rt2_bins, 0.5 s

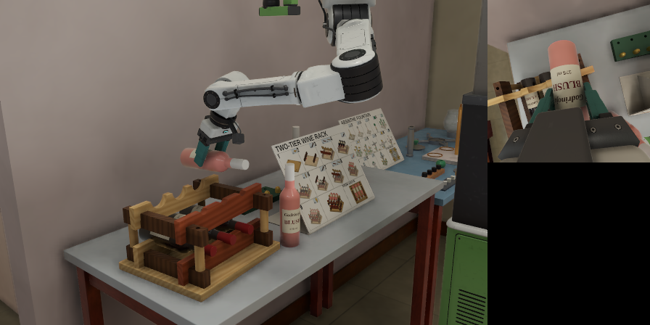R 557 334 258, 46 -2 -89, -5 -100 0, 57. Base. Camera -404 1245 619, 65 -71 -27, -74 -67 -3

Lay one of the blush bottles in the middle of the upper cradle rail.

0 119 186 100 127 111 151 127 128 128 128
